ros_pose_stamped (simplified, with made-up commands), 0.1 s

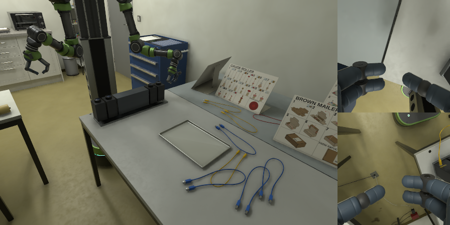R 287 -439 1033, 10 12 -99, 19 97 14, 22, tips 0 -20 130, 12 19 131, -12 18 131. L 371 482 833, -12 10 -99, 35 -93 -14, 22, tips 0 20 130, 12 -19 131, -12 -19 131. Base. Camera 1701 -370 1479, -73 45 -51, 51 86 3
right_pose: {position: {x: 0.2869, y: -0.4386, z: 1.0328}, orientation: {x: 0.098, y: 0.992, z: 0.066, w: 0.044}}
right_gripper: {position: 0.0217}
right_thumb: {thumb_x: 0.0000, thumb_y: -0.0201, thumb_z: 0.1297}
right_index: {index_x: 0.0115, index_y: 0.0189, index_z: 0.1306}
right_middle: {middle_x: -0.0115, middle_y: 0.0185, middle_z: 0.1305}
left_pose: {position: {x: 0.3710, y: 0.4819, z: 0.8326}, orientation: {x: -0.980, y: -0.183, z: 0.049, w: 0.061}}
left_gripper: {position: 0.0217}
left_thumb: {thumb_x: 0.0000, thumb_y: 0.0200, thumb_z: 0.1296}
left_index: {index_x: 0.0115, index_y: -0.0188, index_z: 0.1306}
left_middle: {middle_x: -0.0115, middle_y: -0.0187, middle_z: 0.1308}
base: {forward: 0.0000, left: 0.0000, turn_left: 0.000}

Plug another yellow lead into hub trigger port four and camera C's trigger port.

right_pose: {position: {x: 0.2902, y: -0.4380, z: 1.0321}, orientation: {x: 0.098, y: 0.992, z: 0.065, w: 0.042}}
right_gripper: {position: 0.0213}
right_thumb: {thumb_x: 0.0000, thumb_y: -0.0202, thumb_z: 0.1296}
right_index: {index_x: 0.0115, index_y: 0.0190, index_z: 0.1305}
right_middle: {middle_x: -0.0115, middle_y: 0.0182, middle_z: 0.1304}
left_pose: {position: {x: 0.3737, y: 0.4824, z: 0.8311}, orientation: {x: -0.980, y: -0.182, z: 0.050, w: 0.061}}
left_gripper: {position: 0.0219}
left_thumb: {thumb_x: 0.0000, thumb_y: 0.0204, thumb_z: 0.1297}
left_index: {index_x: 0.0115, index_y: -0.0185, index_z: 0.1306}
left_middle: {middle_x: -0.0115, middle_y: -0.0188, middle_z: 0.1307}
base: {forward: 0.0337, left: 0.0103, turn_left: 0.016}
